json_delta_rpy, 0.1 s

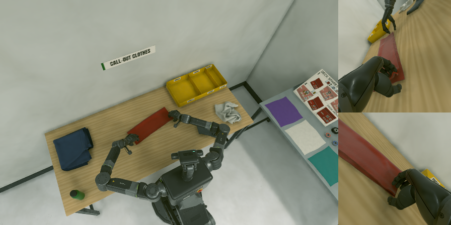R 560 -204 32, 16 5 -99, 94 29 17, 36, tips 15 22 124, 21 72 125, 4 72 125, -13 73 122, -27 75 109. L 501 181 30, 5 -13 -99, -34 93 -13, 36, tips 15 -22 124, 21 -73 126, 4 -72 125, -13 -73 121, -27 -75 110. Base. Camera -142 262 1736, 40 -24 -88, -46 -89 4

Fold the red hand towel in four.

{"right": {"position": {"x": -0.2, "y": -0.2, "z": 2.0}, "grip": 0.40, "thumb": {"thumb_x": -0.2, "thumb_y": -2.6, "thumb_z": 0.0}, "index": {"index_x": 0.0, "index_y": 0.9, "index_z": 0.0}, "middle": {"middle_x": 0.0, "middle_y": 2.8, "middle_z": 0.0}, "ring": {"ring_x": 0.0, "ring_y": 0.9, "ring_z": 0.0}, "little": {"little_x": 0.1, "little_y": 1.8, "little_z": 0.0}}, "left": {"position": {"x": -0.2, "y": 1.0, "z": 2.7}, "grip": 0.39, "thumb": {"thumb_x": -0.2, "thumb_y": 2.3, "thumb_z": 0.0}, "index": {"index_x": 0.3, "index_y": -2.0, "index_z": 0.6}, "middle": {"middle_x": -0.2, "middle_y": -1.3, "middle_z": 0.1}, "ring": {"ring_x": 0.0, "ring_y": -1.6, "ring_z": 0.1}, "little": {"little_x": 0.2, "little_y": -2.5, "little_z": 0.0}}}
